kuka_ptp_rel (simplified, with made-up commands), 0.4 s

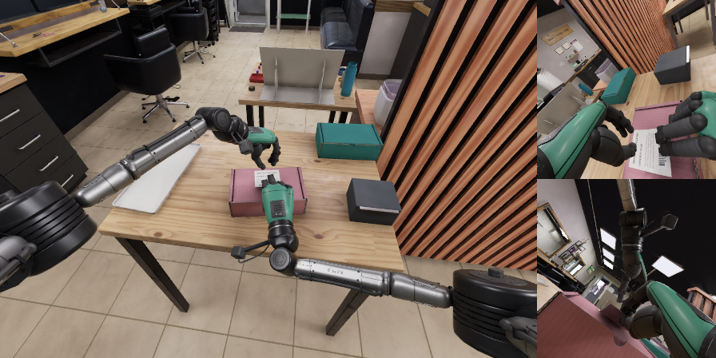R joints 41 23 -86 85 -67 -68 113, 547 -1 96, 88 6 -46, 46 8 89, 0, tips 15 43 123, 22 53 125, 7 52 125, -10 43 56, -22 42 51. L joints 63 21 -63 65 76 -50 -24, 609 2 128, 6 -12 -99, -56 82 -14, 15, tips 15 -31 124, 23 -61 126, 6 -61 125, -10 -40 66, -22 -39 60. Torso joints 339. Base. Head 0 43. Camera 101 0 578, 70 0 -71, 0 -100 0

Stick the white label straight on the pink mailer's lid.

R: PTP_REL {A1 0.01, A2 -0.04, A3 0.00, A4 -0.27, A5 -0.05, A6 0.10, A7 0.25}
L: PTP_REL {A1 -1.83, A2 -3.73, A3 0.59, A4 -7.23, A5 1.84, A6 2.53, A7 -7.24}
L: GRIP(0.0)
L: SET_thumb({thumb_x 2.6, thumb_y -23.1, thumb_z -7.0})
L: SET_index({index_x -1.5, index_y 10.9, index_z -3.7})
L: SET_middle({middle_x -0.9, middle_y 10.4, middle_z -3.7})
L: SET_ring({ring_x 0.1, ring_y -0.6, ring_z -4.0})
L: SET_little({little_x -0.1, little_y -0.6, little_z -4.1})
